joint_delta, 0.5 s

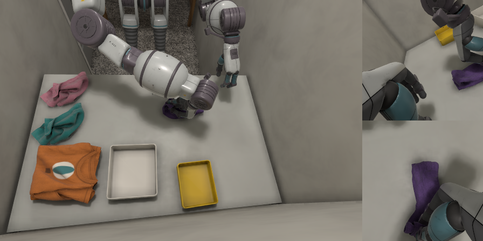R joints 68 2 -74 64 56 -106 7, 591 83 40, -51 -66 -55, 35 43 -83, 0, tips 19 43 155, 27 64 155, 5 64 154. L joints 6 19 6 131 11 -90 18, 510 320 113, 0 0 -100, -98 -21 0, 42, tips 21 -27 153, 30 -89 155, 6 -89 155. Torso joints 549. Base. Camera 1018 -44 822, -40 18 -90, 15 98 13

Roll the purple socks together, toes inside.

R508528481543520547520499t503505497i502502498m501508499 L500500500500500500500501t500500500 B500500500
